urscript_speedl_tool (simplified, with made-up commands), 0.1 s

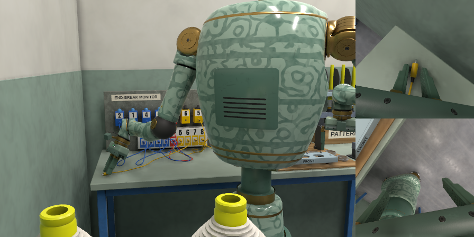R 634 337 1250, 0 100 0, 89 0 -45, 110. L -307 451 1347, -44 85 -29, -56 0 83, 24. Base. Camera 470, 0 17 99, 100 1 0

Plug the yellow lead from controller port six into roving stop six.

right: speedl(in_tool([0.000, 0.000, 0.000, 0.00, 0.00, 0.00]), a=5)
right: rq_move(0)
left: speedl(in_tool([-0.001, 0.001, 0.008, 0.00, 0.00, 0.00]), a=5)
left: rq_move(199)
set_base([0.000, 0.000, 0.00])
